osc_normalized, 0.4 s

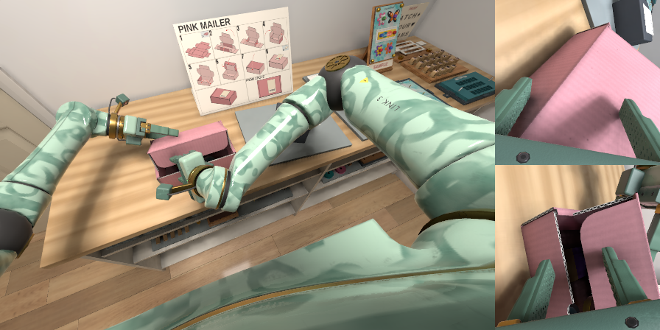R 446 60 98, 72 45 -52, 57 3 82, 50. L 587 69 88, -7 -86 -51, -60 -37 71, 90. Base. Camera 138 -24 523, 51 -18 -84, -34 -94 0

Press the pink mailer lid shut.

[-0.047, -0.001, -0.104, 0.001, 0.024, 0.000, 0.09, -0.035, 0.018, -0.023, -0.023, -0.203, -0.129, -0.64, 0.000, 0.000, 0.000]
